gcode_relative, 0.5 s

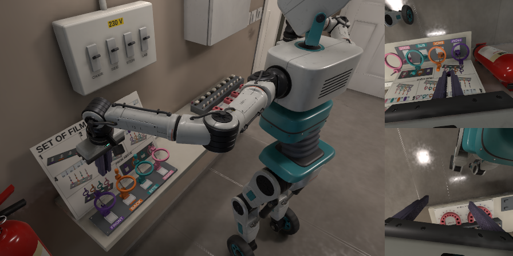R 289 -200 222, 0 0 -100, 0 100 0, 128. L 187 764 184, 22 7 -97, -33 94 -1, 12. Base. Camera -410 842 795, 63 -45 -63, -57 -82 2

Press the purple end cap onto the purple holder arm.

T2 G91 G1 X-19.4 Y40.9 Z-14.9 A-0.3 B0.7 C0.2 S0.0
